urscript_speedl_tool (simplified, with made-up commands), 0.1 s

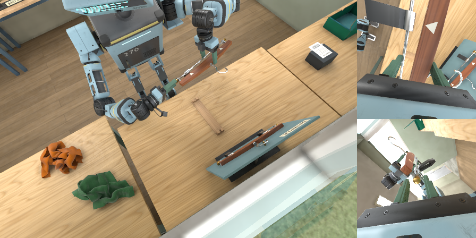R -118 792 573, 73 1 68, -23 95 23, 34. L 61 782 700, 14 98 -16, 67 -21 -71, 68. Base. Camera 1074, -11 90 43, 99 12 0

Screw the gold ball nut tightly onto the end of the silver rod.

right: speedl(in_tool([0.003, -0.002, -0.002, 0.01, -0.02, -1.63]), a=5)
right: rq_move(175)
left: speedl(in_tool([0.000, 0.000, 0.000, 0.00, 0.00, 0.00]), a=5)
left: rq_move(190)
set_base([0.000, 0.000, 0.00])
